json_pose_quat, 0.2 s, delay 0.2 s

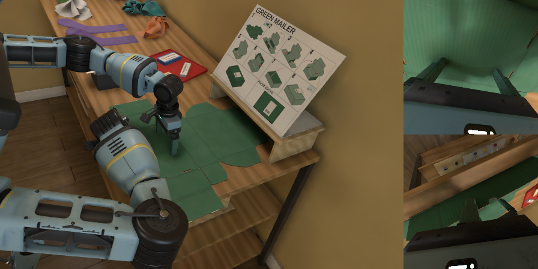R 455 -29 67, 40 31 -86, 0 94 34, 0. L 593 44 15, 1 0 -100, 1 100 0, 110. Base. Camera 226 -678 747, 44 62 -65, 86 -49 12
{"right": {"position": [0.455, -0.029, 0.067], "rotation": [0.203, 0.038, 0.963, 0.171], "gripper": 0.000}, "left": {"position": [0.593, 0.044, 0.015], "rotation": [0.006, 0.007, 1.000, 0.000], "gripper": 0.110}, "base": [0.000, 0.000, 0.000]}

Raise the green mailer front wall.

{"right": {"position": [0.502, -0.029, 0.048], "rotation": [0.207, 0.039, 0.963, 0.170]}, "left": {"position": [0.589, 0.046, 0.005], "rotation": [-0.001, 0.008, 1.000, 0.006]}}
